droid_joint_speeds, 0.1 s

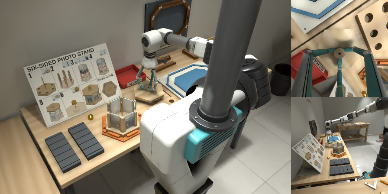R joints 62 45 -67 49 -107 79 64, 638 -412 52, 0 0 -100, -46 89 0, 35, tips 0 -24 199, 21 12 199, -20 12 199. Torso joints 457. Camera -220 324 937, 59 -49 -64, -62 -78 3

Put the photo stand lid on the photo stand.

[0.26, 0.21, 0.03, 0.68, 0.05, 0.46, 0.45, 0.89, 0.000, 0.000, 0.000, -0.013, -0.006, -0.001, 0.011, 0.001, 0.001, 0.000]
